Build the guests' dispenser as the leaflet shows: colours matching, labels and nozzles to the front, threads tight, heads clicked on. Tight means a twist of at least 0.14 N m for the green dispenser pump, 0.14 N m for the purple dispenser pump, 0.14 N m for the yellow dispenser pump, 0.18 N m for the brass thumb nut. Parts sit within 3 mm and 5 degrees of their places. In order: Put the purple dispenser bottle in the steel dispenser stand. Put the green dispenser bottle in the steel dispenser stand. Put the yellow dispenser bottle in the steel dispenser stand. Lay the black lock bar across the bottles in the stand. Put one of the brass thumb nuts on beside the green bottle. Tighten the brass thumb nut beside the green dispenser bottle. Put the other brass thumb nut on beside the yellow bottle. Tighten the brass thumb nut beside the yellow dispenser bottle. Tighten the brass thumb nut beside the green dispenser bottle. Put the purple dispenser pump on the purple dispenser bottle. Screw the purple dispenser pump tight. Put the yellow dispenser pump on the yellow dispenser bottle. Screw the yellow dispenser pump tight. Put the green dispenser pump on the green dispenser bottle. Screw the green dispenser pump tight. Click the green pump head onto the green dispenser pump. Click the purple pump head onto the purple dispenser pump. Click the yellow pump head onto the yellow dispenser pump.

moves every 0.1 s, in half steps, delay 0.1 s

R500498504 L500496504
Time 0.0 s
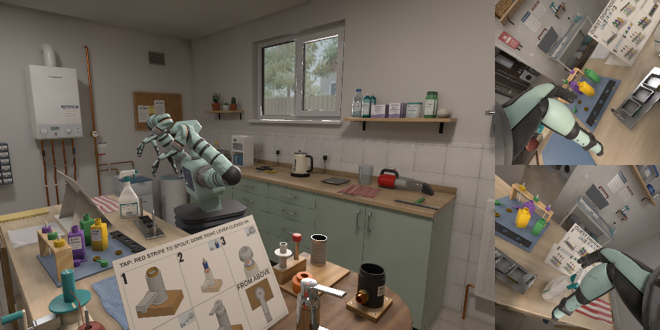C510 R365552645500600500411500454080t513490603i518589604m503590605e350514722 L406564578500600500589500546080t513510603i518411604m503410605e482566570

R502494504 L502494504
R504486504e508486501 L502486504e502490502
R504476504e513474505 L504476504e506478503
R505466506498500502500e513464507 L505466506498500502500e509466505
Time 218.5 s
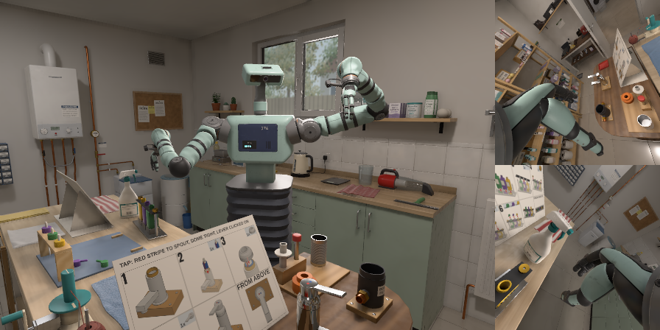C510 R377570633500600500447500585040t512513604i518566605m503566605e428554557 L588501515500600499521501598080t513510603i518411604m503410605e644496576

B500500486
B500500479
B501500473
B501499466
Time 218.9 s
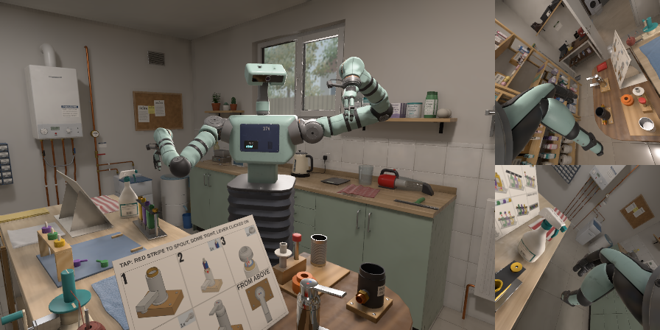C510 R379569637500600501451499587040t512513604i518566605m503566605e426554561 L586502509500600500525500597080t513510603i518411604m503410605e642495571

B500499460
B500500454
B500500448
B500499443
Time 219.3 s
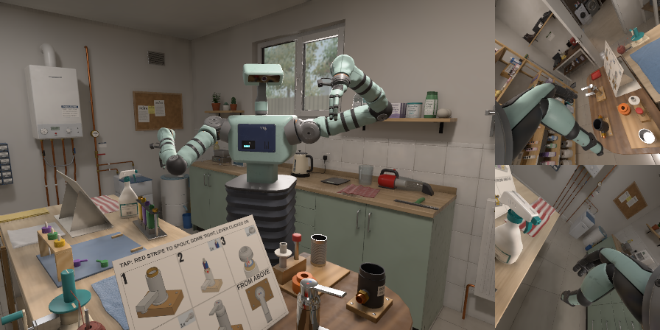C510 R382570655500600500462500592040t512513604i518566605m503566605e420554573 L572502503500600500537500593080t513510603i518411604m503410605e636495556

B500499439
B500499434
B501499430
B501499427
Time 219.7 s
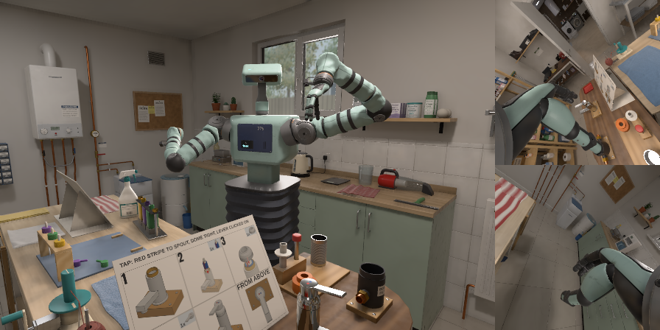C510 R393569679500600500480500598040t512513604i518566605m503566605e415554591 L551502494500600500553500585080t513510603i518411604m503410605e624495534

B500499425
B500499422
B500500419
B500500418
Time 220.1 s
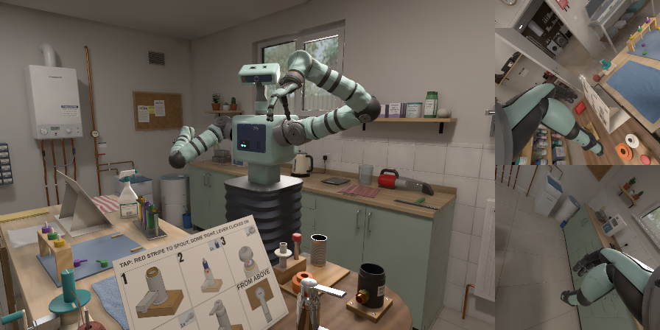C510 R412570705500600500503500600040t512513604i518566605m503566605e412554616 L522502489500600500572500570080t513510603i518411604m503410605e602495511

B500499418
B501499418
B501499418
B500499419
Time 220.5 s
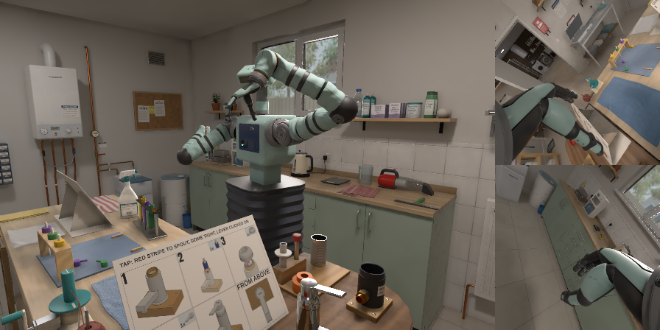C510 R439569729500600500528500596040t512513604i518566605m503566605e417554642 L491502491500600500587500549080t513510603i518411604m503410605e574495492

B500499420
B501499422
B500499425
B500499428
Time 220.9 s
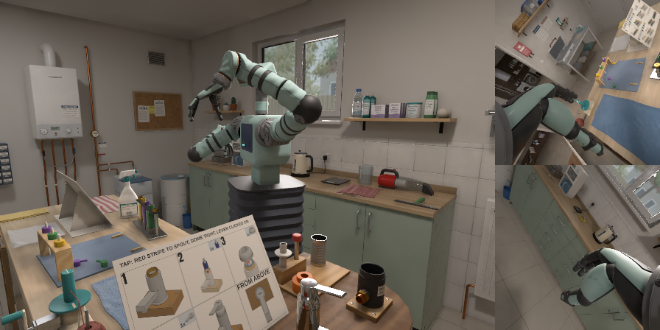C510 R470570744500600500551500586040t512513604i518566605m503566605e427554665 L462502501500600500596500526080t513510603i518411604m503410605e543495482

B501499431
B500499435
B500499440
B500499445
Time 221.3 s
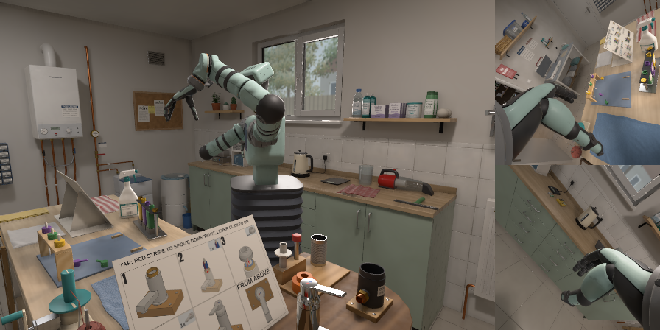C510 R499570751500600500568500573040t512513604i518566605m503566605e441554683 L439502516500600500600500505080t513510603i518411604m503410605e514495479

B500500449
B500500455
B501499461
B501499467
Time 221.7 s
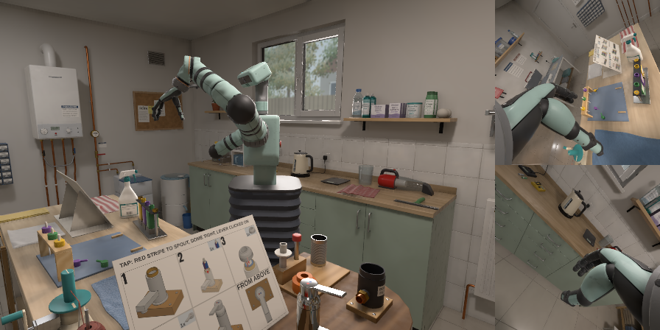C510 R522570752500600500579500561040t512513604i518566605m503566605e453554694 L425502529500600500599500489080t513510603i518411604m503410605e493495481

B500500474
B500500480
R504498500 B500500487
B500500494
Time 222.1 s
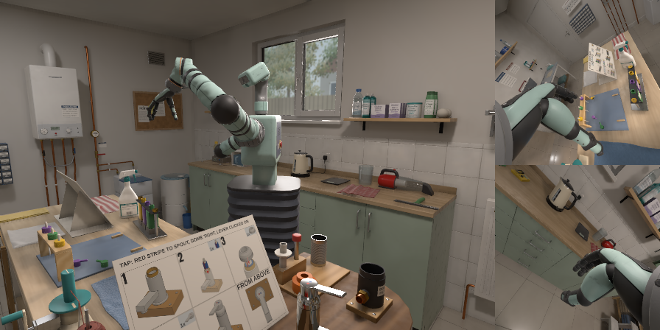C510 R534570751500600500584500554040t512513604i518566605m503566605e461554700 L418502538500600500598500480080t513510603i518411604m503410605e481495484

B500501494
B501503486
B502506473
B503509460
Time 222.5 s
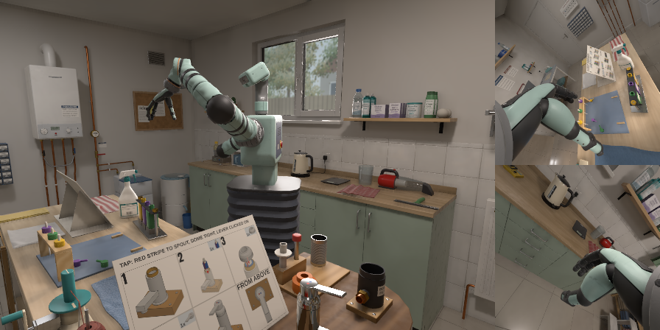C510 R538570750500600500586500552040t512513604i518566605m503566605e463554700 L416502540500600500597500478080t513510603i518411604m503410605e478495484

B504511448
B504512439
B505514433
B506515429
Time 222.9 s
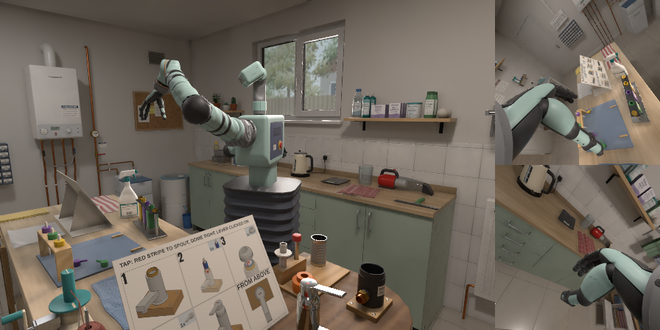C510 R556570740500600500593500538040t512513604i518566605m503566605e474554703 L403502552500600500593500463080t513510603i518411604m503410605e456495487

B506515427
B505515429
B505514434
B505512441
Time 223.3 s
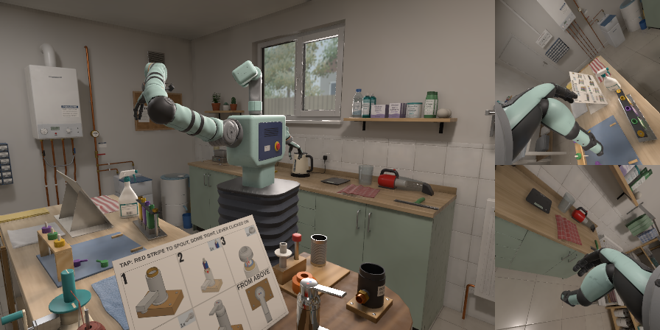C510 R579570722500600500599500517040t512513604i518566605m503566605e491554704 L388502572500600500582500443080t513510603i518411604m503410605e426495497

B504510451
B502508463
B501505476
B501502489
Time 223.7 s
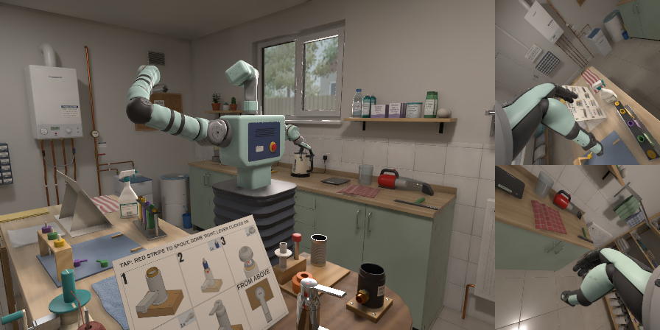C510 R592569707500600500600500501040t512513604i518566605m503566605e503554702 L381502587500600500573500431080t513510603i518411604m503410605e407495508

hold
hold
hold
hold
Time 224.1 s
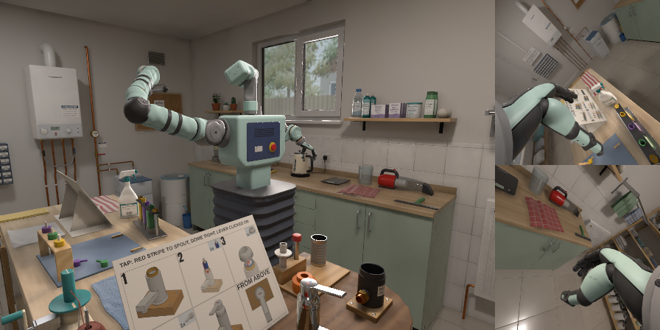C510 R594570705500600500600500499040t512513604i518566605m503566605e504554702 L381502589500600500571500430080t513510603i518411604m503410605e404495509

hold
L484500483500494500500t500498501i500502501m500502500
L465508469500486500500t500493501i500507501m500508500
L448532457500478500500t500489501i500511501m500512500
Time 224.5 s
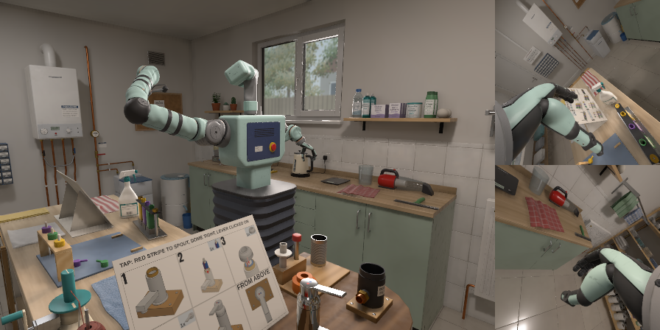C510 R594570705500600500600500499040t512513604i518566605m503566605e504554702 L379502588500600500573500431080t513510603i518411604m503411605e404496509

L436556444500474500500t500487500i500512500m500512500
L432570440500472500500t500488500i500511500m500512500
L430576441498472502500t500489500i500510500m500511500
L432578442498472502500t500491500i500506500m500504500
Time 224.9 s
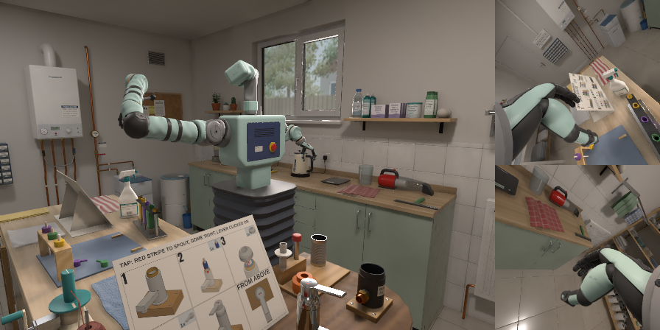C510 R594570705500600500600500499040t512513604i518566605m503566605e504554702 L366514577501600501584500446058t513496604i518425605m503425605e404510505

L434578444498472502500t500497500i500501500m500501500
L434580444498472502500t500497500i500502500m500501500
L434580446498472502500t501487498i500509499m500506499
L434580446498472502500t499500500i500502500m500502500e509566505
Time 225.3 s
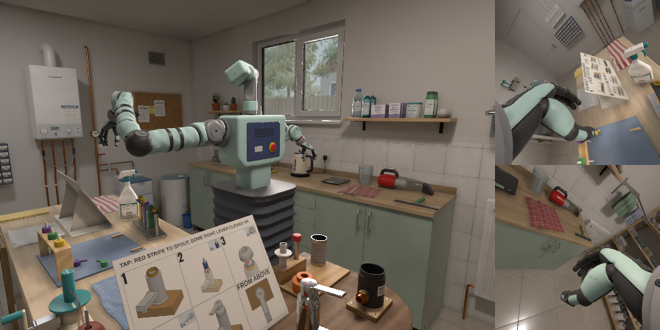C510 R594570705500600500600500499040t512513604i518566605m503566605e504554702 L350532564501600501594500465046t513489605i518431605m503430605e407525502

L434580444500472502500t500503500m500501500e507562509
L434580444500474502500e507556511
L434580446498474502500e502548516
L434580446498472502500e498542520
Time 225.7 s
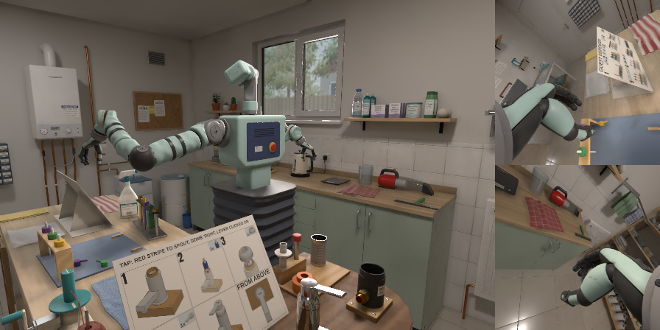C510 R594570705500600500600500499040t512513604i518566605m503566605e504554702 L335550552501600501599499485042t513488604i518433605m503433605e408538504

L434580446498472502500e494540525
L436578446498474502500
L436580446498474502500
L436580446498474504500
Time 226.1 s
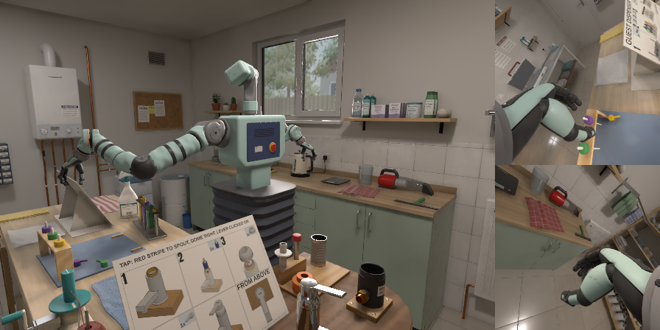C510 R594570705500600500600500499040t512513604i518566605m503566605e504554702 L320569539502600500600498506044t513489604i518433605m503433605e407546509

L437580448498474504500
L443576451498476504500
L452568459498478504500
L465550471498484504500
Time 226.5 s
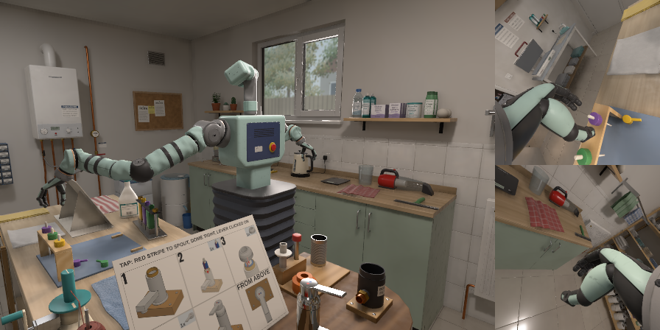C510 R594570705500600500600500499040t512513604i518566605m503566605e504554702 L306587528501600501597499524044t513489604i518433605m503433605e401550519

L480532484498492502500
L493514493
hold
hold
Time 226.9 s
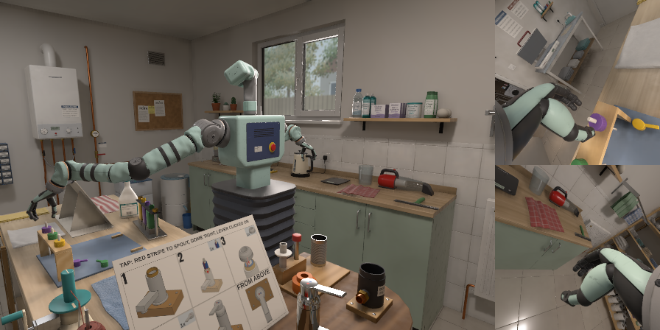C510 R594569705500600500600500499040t512513604i518566605m503566605e504554702 L301597523501600500595499532044t513489604i518433605m503433605e396550526

hold
hold
hold
L502494500
L504492500
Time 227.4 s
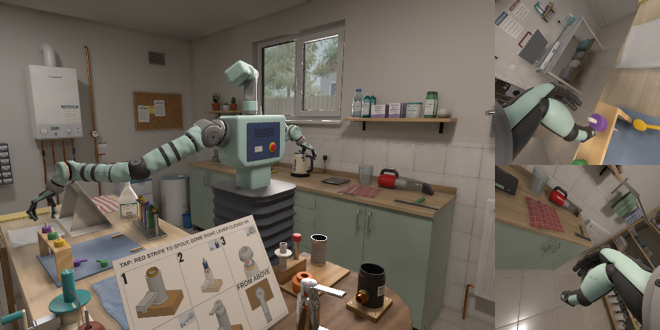C510 R594570705500600500600500499040t512513604i518566605m503566605e504554702 L301596523501600500595500532044t513489604i518433605m503433605e397550526

hold
hold
hold
L504516502500500502500
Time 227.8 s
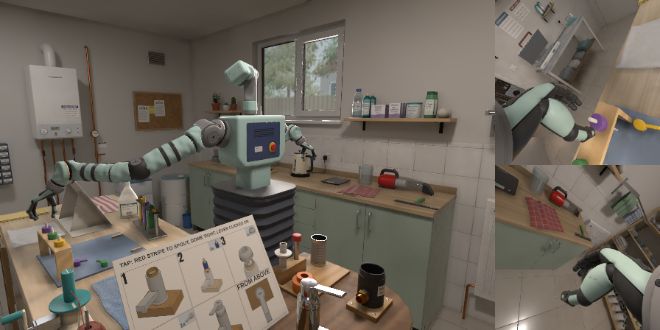C510 R594570705500600500600500499040t512513604i518566605m503566605e504554702 L301596523500600500595500532044t513489604i518433605m503433605e397550525

L504538504
L504544502
L502540502
L502530502
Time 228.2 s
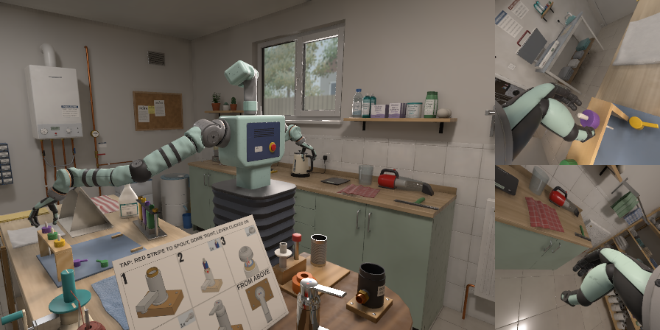C510 R594570705500600500600500499040t512513604i518566605m503566605e504554702 L301605524500600500595500532044t513489604i518433605m503433605e397552527

L502516500
L504504500
hold
hold
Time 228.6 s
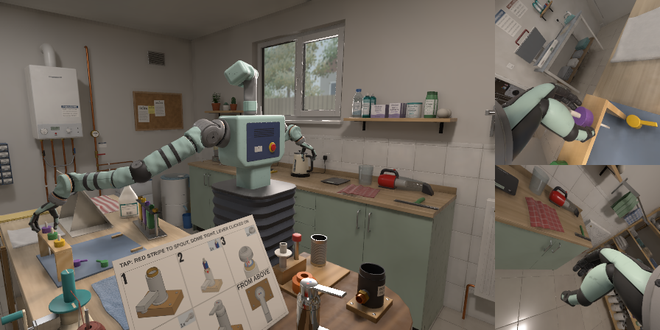C510 R594569705500600500600500499040t512513604i518566605m503566605e504554702 L301608524500600500595500532044t513489604i518433605m503433605e396553530

hold
Lt500497500i500503500m500503500
Lt500491500i500509500m500508500
Lt500488500i500512500m500512500
Lt500489500i500511500m500511500
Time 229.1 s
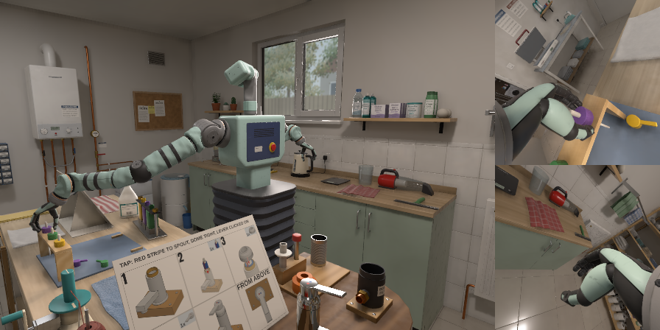C510 R594570705500600500600500499040t512513604i518566605m503566605e504554702 L301608524500600500595500532034t513484604i518438606m503437605e396553530

Lt500497500i500503500m500505500
Li500503499m500500499
Lt500493498i500505498m500500499
Lt501488497i499507498m500502499
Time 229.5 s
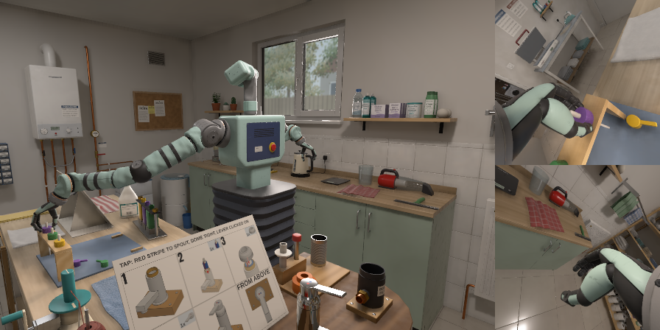C510 R594570705500600500600500499040t512513604i518566605m503566605e504554702 L301608524500600500595500532027t513482605i518442606m503442605e396553530

L502494500m500503499
L504478500t501493499i499504499m500502499
L504456500i500505499
L504426500
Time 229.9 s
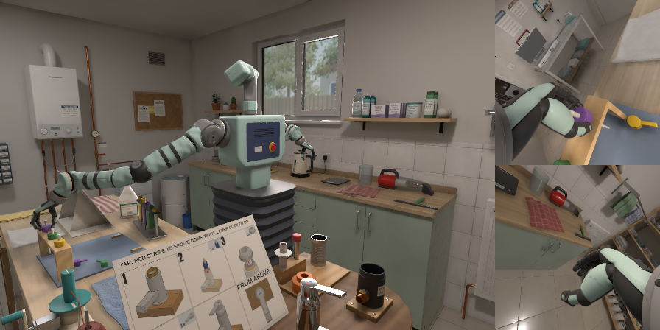C510 R594570705500600500600500499040t512513604i518566605m503566605e504554702 L301606524500600500595500532026t513481604i517442605m503442605e397553529

L504402498
L504388500t500492498
L509384507t500491498i500506499m500503500
L536406535500502500500t500490497i500507498m500503499
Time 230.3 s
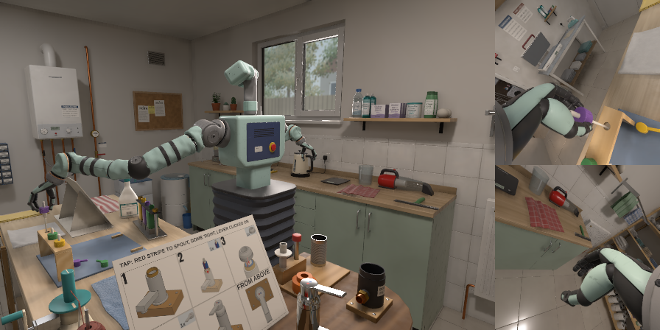C510 R594569704500600500600500499040t512513604i518566605m503566605e504554702 L301585524499600500595501532026t513481604i518443605m503442605e397548523

L565434564502506500500t501490498
L580460579502510500500t501489498i499508498m501505499
L585476584500510498500e528518477
L587484588500510498500
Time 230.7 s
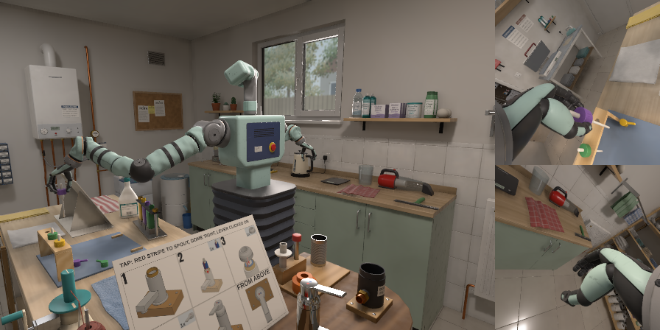C510 R594570705500600500600500499040t512513604i518566605m503566605e504554702 L315573538498600500596502527025t513481604i518443605m503442605e403549516

L587490590502510498500
L585494588502510496500
L585494588502510496500
L587494588502510498500
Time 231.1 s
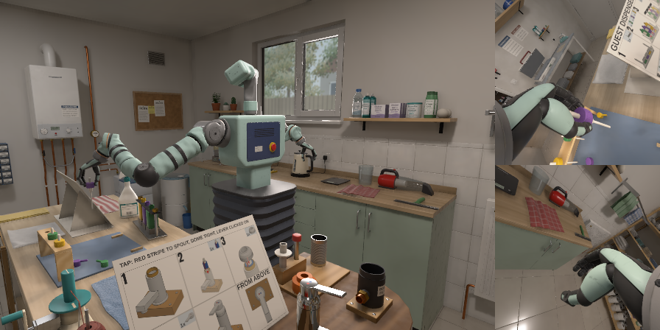C510 R594570705500600500600500499040t512513604i518566605m503566605e504554702 L333571558498600500598502520025t513481604i518443605m504442605e407553514

L587494588502510498500
L587494588500510498500
L585494588500510498500
L585496590502510498500e471498537
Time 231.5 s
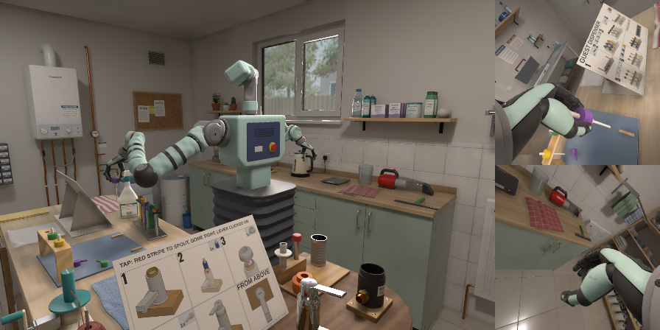C510 R594570705500600500600500499040t512513604i518566605m503566605e504554702 L352570577498600499599502513025t513481604i518443605m504442605e406555517

L585498588502510498500e466496547
L578500581502510498500e460476540
L567504568502510498500e459462534
L549510547e468468527
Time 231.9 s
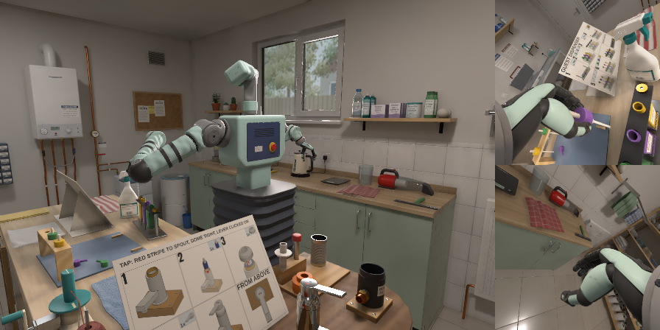C510 R594570705500600500600500499040t512513604i518566605m503566605e504554702 L368571596498600500600502506025t513481604i518443605m504442605e398552525

L529512527502504496500e482478518
L515506511e493490507
L506500501e498496502
hold
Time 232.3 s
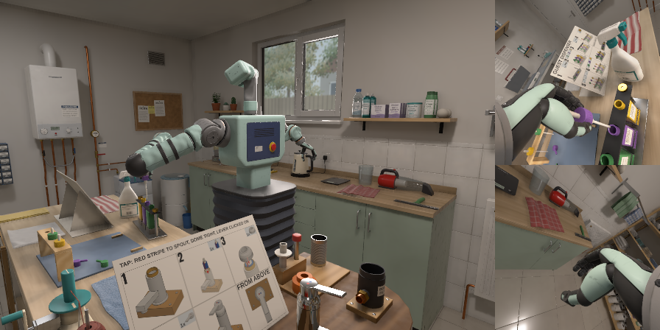C510 R594570705500600500600500499040t512513604i518566605m503566605e504554702 L374573601499600500600501503025t513481604i518443605m504442605e394547529

hold
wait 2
Lt502488497
L504498498
hold
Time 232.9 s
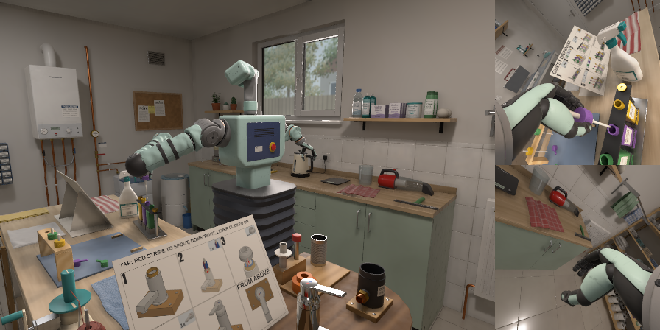C510 R594570705500600500600500499040t512513604i518566605m503566605e504554702 L374574601500600501600500503025t513481604i518443605m504442605e394547529

Lt501492499i500505499m500503499
hold
hold
L502516500496500502500
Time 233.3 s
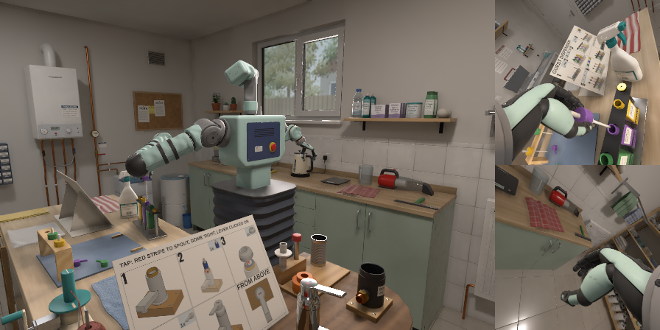C510 R594570705500600500600500499040t512513604i518566605m503566605e504554702 L374574601500600501600500503026t513481605i518443605m504442605e394547529

L504538502492500503500
L504552502
L502560500
L502564498
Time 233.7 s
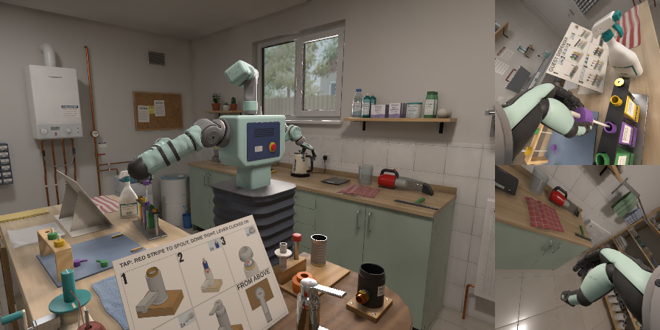C510 R594570705500600500600500499040t512513604i518566605m503566605e504554702 L374582602499600497600501503026t514481605i518443605m504442605e396552530

L502564498t501490498i499506499m500504499
L502560498t501489497i499507498
L502550498t501488497m500504498
L502534498
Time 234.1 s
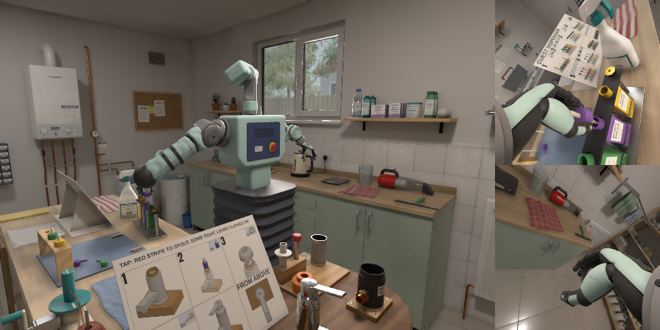C510 R594570705500600500600500499040t512513604i518566605m503566605e504554702 L374596602499600497600501503025t514481605i518443606m504442605e401559529

L502520500t500490498i500506499
L502514500t500492498i500505499m500503499
L502510498
L502504498
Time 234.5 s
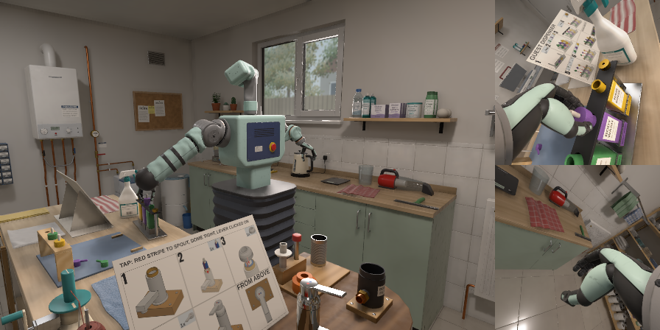C510 R594570705500600500600500499040t512513604i518566605m503566605e504554702 L374603602499600497600501503025t514481604i518443606m503442605e402561529

hold
hold
L504500498500538500500t500490498i499507498m500504499
L504500498500578500500t500489498
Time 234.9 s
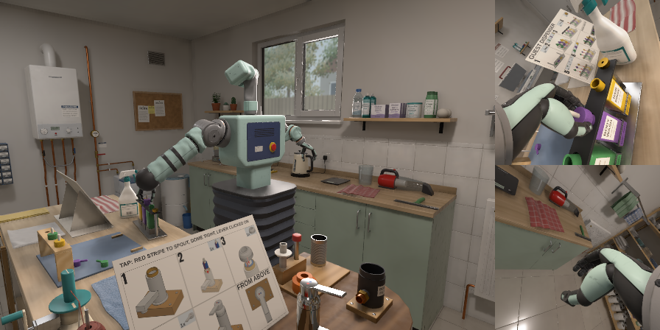C510 R594570705500600500600500499040t512513604i518566605m503566605e504554702 L374604602499600497600501499025t514481604i518443605m503442605e402561529

L504498496500590500500
L503500494500592500500
L502500496500592500500
L504500496500592498500
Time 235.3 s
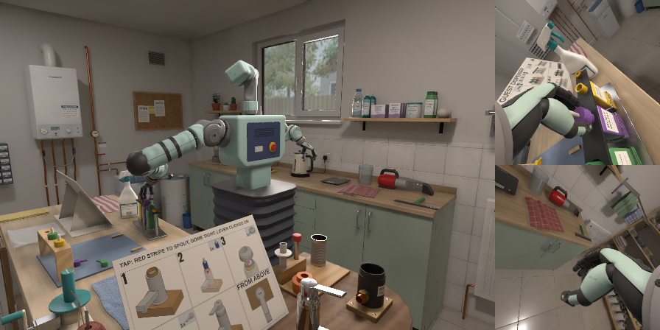C510 R594570705500600500600500499040t512513604i518566605m503566605e504554702 L375604601496600497577501436025t514480604i517443605m503442605e400543516

L504500496502590498500
L502500496502584498500
L498498496502554500500e478444520
L496498496
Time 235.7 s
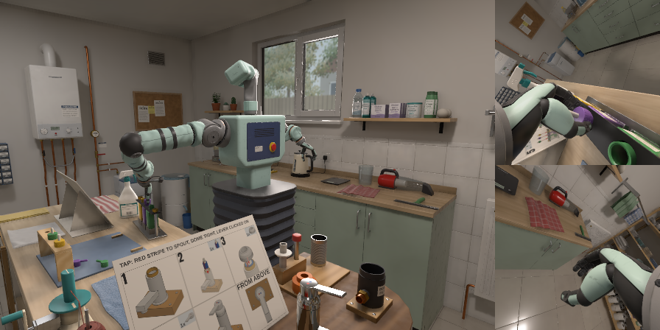C510 R594570705500600500600500499040t512513604i518566605m503566605e504554702 L375604601496600500524501403025t513480604i517443605m503442605e395526515

hold
L502498498
Lt499491498i500507499
Lt499496500i500503500m500502500
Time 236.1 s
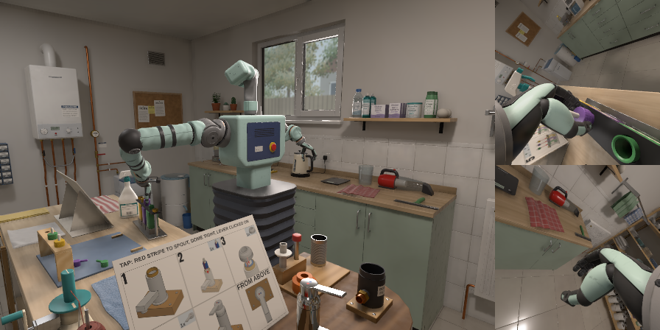C510 R594570705500600500600500499040t512513604i518566605m503566605e504554702 L375604601496600500520501402025t514480604i517443605m503442605e394522517

L500498498500496500500t500501500i500499500m500499500
L500496498500490500500t500501500
L502492500500482500500t500502500i500498500m500498500
L502484500500470500500t500502500i500498500m500498500
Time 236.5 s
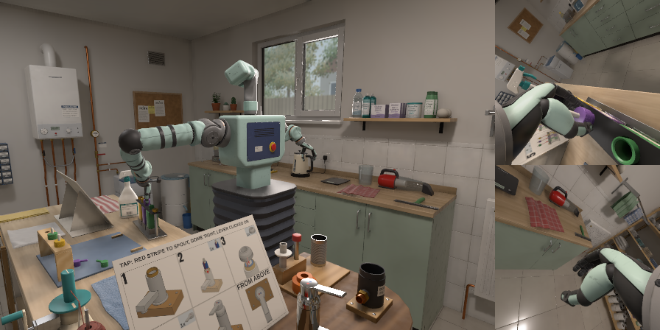C510 R594570705500600500600500499040t512513604i518566605m503566605e504554702 L374603601496600500526501403028t514482605i518441605m503441605e394523516

L500474500500462500500t500504500i500496500m500496500
L500472500502470498500t500502500
L500476500501488494500t500502500i500497500
L500484500
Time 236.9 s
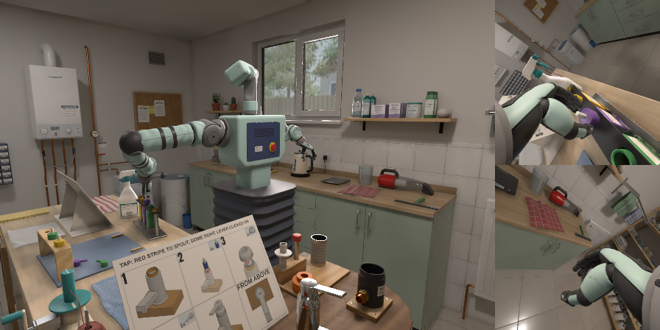C510 R594570705500600500600500499040t512513604i518566605m503566605e504554702 L374599601498600500546501411035t514485605i518437606m503437605e396524514

Lt499501500
hold
Lm501500500
L502496500500498500500t500498500i500502500m501502500
L504498500500468498500t500494500i500506500m501505500
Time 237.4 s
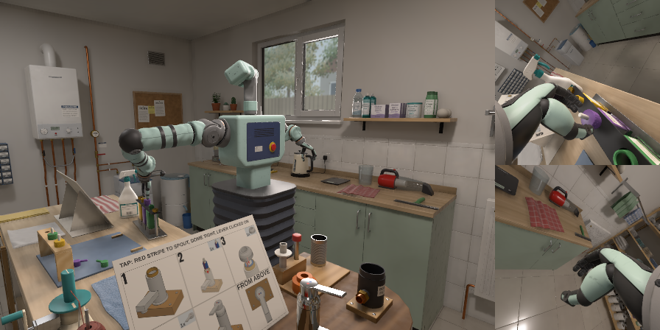C510 R594570705500600500600500499040t512513604i518566605m503566605e504554702 L374598601499600500546500411036t513485605i518436606m503436605e396522515

L506498499500432498500m500505500
L504498500500414502500t500495500i500506500m500505500
L500496500500408504500t500496500i500506500m500505500
L500494502500408502500t500496500m500505500
